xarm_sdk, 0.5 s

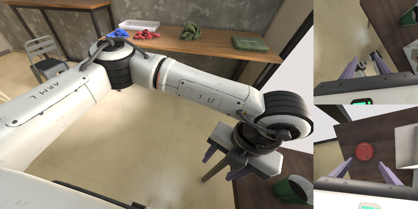R 427 -626 62, 0 1 -100, -94 34 1, 104. L 311 -129 133, 0 0 -100, -44 -90 0, 64. Base. Camera 147 21 541, 66 18 -73, 27 -96 0
right.set_servo_cartesian([427.4, -625.5, 62.1, 179.7, 0.6, -110.0])
right.set_gripper_position(689)
left.set_servo_cartesian([310.5, -129.4, 133.3, -179.9, 0.1, -25.8])
left.set_gripper_position(426)
base.move(0.0, 0.0, 0.0)

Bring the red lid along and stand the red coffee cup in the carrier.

right.set_servo_cartesian([424.3, -656.5, 43.5, 180.0, 0.1, -119.3])
left.set_servo_cartesian([310.5, -129.5, 133.2, -179.9, 0.2, -25.8])
